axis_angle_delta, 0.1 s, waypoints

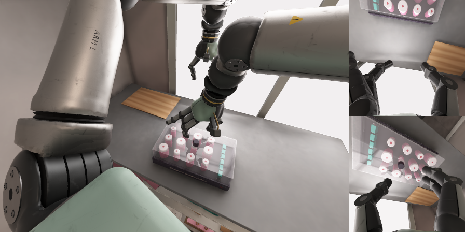R 409 196 230, 4 20 -98, -74 66 10, 65, tips 0 -42 145, 23 40 147, 0 41 147, -23 101 131. L 606 306 301, 0 0 -100, -38 93 0, 60, tips 0 39 145, 23 -102 129, 0 -38 147, -23 -103 129. Base. Head 40 44. Camera 117 55 590, 55 47 -69, 65 -76 0

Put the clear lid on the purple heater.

right position: -0.2 -0.1 0.8; rotation: -0.27 -0.96 -0.08 0.5; gripper: 7.0; thumb: 0.0 -0.3 0.0; index: 0.0 0.2 0.0; middle: 0.0 0.2 0.0; ring: 0.0 0.2 -0.2
left position: 0.0 0.0 0.0; rotation: 0.73 0.67 0.14 0.3; gripper: 6.0; thumb: 0.0 0.0 0.0; index: 0.0 0.0 0.0; middle: 0.0 0.0 0.0; ring: 0.0 0.0 0.0
base: 0.0 0.0 0.0
head: -0.5 0.1
